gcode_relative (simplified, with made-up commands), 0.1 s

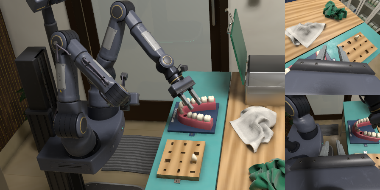R 281 -49 219, -6 76 -64, 100 8 0, 24. L 539 37 158, 62 -45 -64, -59 -81 0, 40. Base. Camera 817 -1501 1195, -27 81 -52, 96 24 -12

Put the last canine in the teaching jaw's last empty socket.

T2 G91 G1 X1.7 Y-18.2 Z-3.3 A-0.4 B0.2 C-4.1 S39.7
